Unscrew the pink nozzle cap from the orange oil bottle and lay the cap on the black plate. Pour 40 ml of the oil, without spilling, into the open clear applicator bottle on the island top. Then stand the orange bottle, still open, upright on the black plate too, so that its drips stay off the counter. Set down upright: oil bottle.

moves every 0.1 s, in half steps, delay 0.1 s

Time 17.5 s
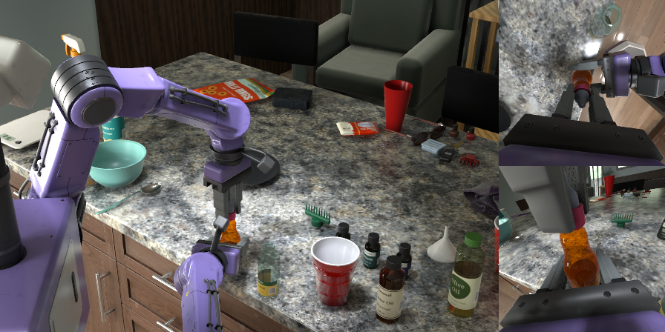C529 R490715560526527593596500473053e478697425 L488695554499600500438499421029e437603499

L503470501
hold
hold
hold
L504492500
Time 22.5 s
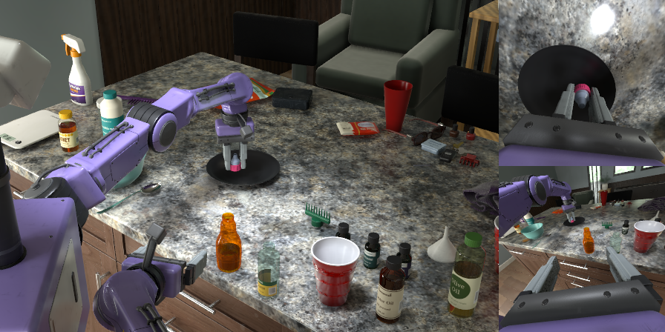C529 R468682501527528592596500472088e488679375 L490721650500600500401500483029e448657578

L503522501
L502516499
hold
hold
hold
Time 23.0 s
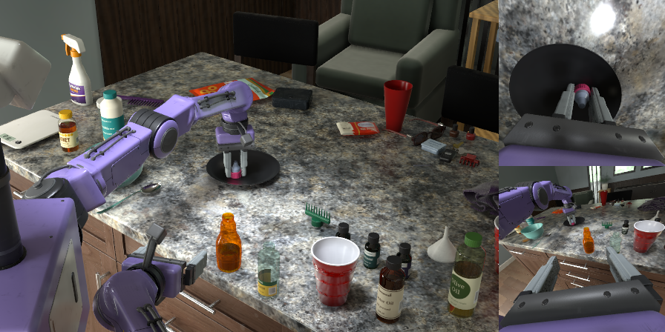C529 R468682501527528592596500472088e488680375 L490726651500600500402500483029e448660578

L500500500500500500515
hold
hold
hold
L499494498
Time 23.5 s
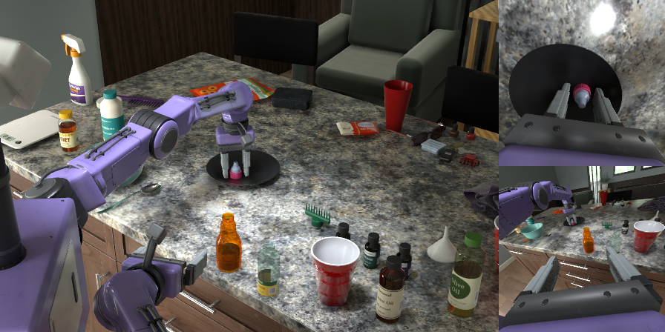C529 R468682501527528592596500472088e488680375 L490726651500600500401500483044e448661578

L499474498
L500446493499500498505
L499414475494494494500
L495390452488488488509e474374476
L492384419482480481500
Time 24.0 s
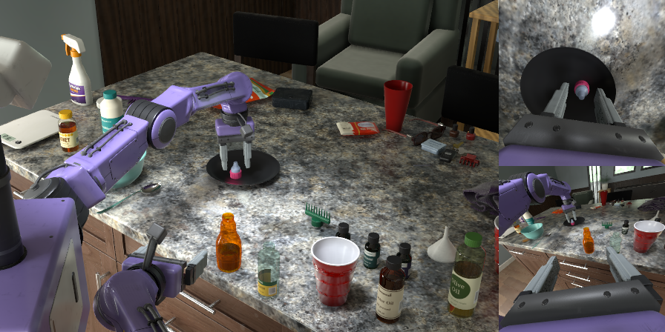C529 R468682502527528592596500472088e488680375 L490716648503600498402502480058e447649577

L486392388473474474510
L481412360466468469500
L480434343458464464511e412362433
L480454331451460464500e432384424
L480470327447458464509e457404414
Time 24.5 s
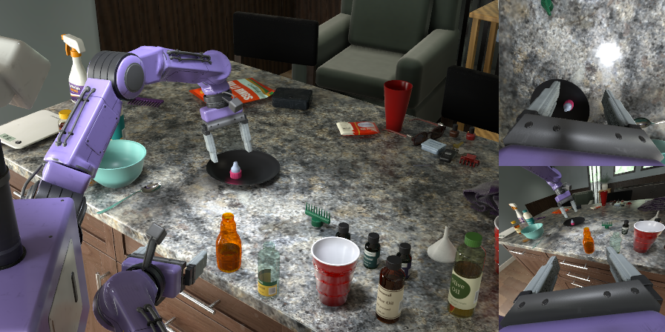C529 R468682501527528592596500472088e488680375 L488699621527594479410516458079e432619565

L482482325443460466500e476424415
L483494327440462468505e492442419
L482508330439466471500e510460429
L482522334440468472500e525476439
L483538339445474477500e545492451
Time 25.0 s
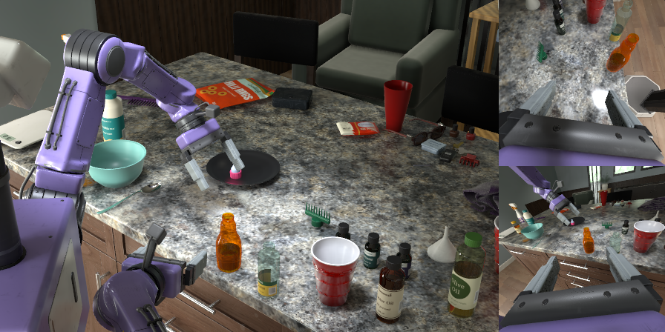C529 R468682501527528592596500472088e488680375 L484697590551575458426513434093e430608551

L482552346451478480500e562506464
L484556368463484484500e560514479
L486554397475490489500e543516494
L490540434e524512502
L493524465493498500500
